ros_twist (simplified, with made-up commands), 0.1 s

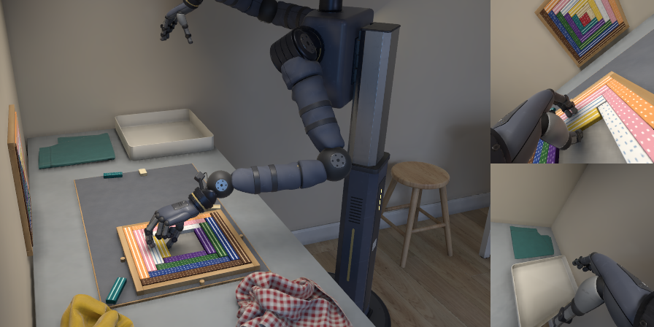R 622 5 430, 0 0 -100, 100 0 0, 96, tips 15 -12 123, 21 106 124, 4 106 125, -13 107 122, -28 104 102. L 247 638 36, 21 26 -94, -60 -72 -33, 32, tips 15 -23 125, 24 -70 126, 6 -70 126, -10 -40 66, -21 -39 59. Base. Camera -517 1609 804, 43 -81 -40, -88 -47 1

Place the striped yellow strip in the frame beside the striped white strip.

right_twist: {linear: {x: 0.000, y: 0.000, z: 0.000}, angular: {x: 0.00, y: 0.00, z: 0.00}}
right_gripper: {position: 0.096}
right_thumb: {thumb_x: 0.000, thumb_y: 0.000, thumb_z: 0.000}
right_index: {index_x: 0.000, index_y: 0.000, index_z: 0.000}
right_middle: {middle_x: 0.000, middle_y: 0.000, middle_z: 0.000}
right_ring: {ring_x: 0.000, ring_y: 0.000, ring_z: 0.000}
right_little: {little_x: 0.000, little_y: 0.000, little_z: 0.000}
left_twist: {linear: {x: -0.006, y: -0.007, z: 0.010}, angular: {x: 0.00, y: 0.00, z: 0.00}}
left_gripper: {position: 0.032}
left_thumb: {thumb_x: 0.000, thumb_y: 0.000, thumb_z: 0.000}
left_index: {index_x: 0.000, index_y: 0.000, index_z: 0.000}
left_middle: {middle_x: 0.000, middle_y: 0.000, middle_z: 0.000}
left_ring: {ring_x: 0.000, ring_y: 0.000, ring_z: 0.000}
left_little: {little_x: 0.000, little_y: 0.000, little_z: 0.000}
cmd_vel: {linear: {x: 0.000, y: 0.000}, angular: {z: 0.00}}
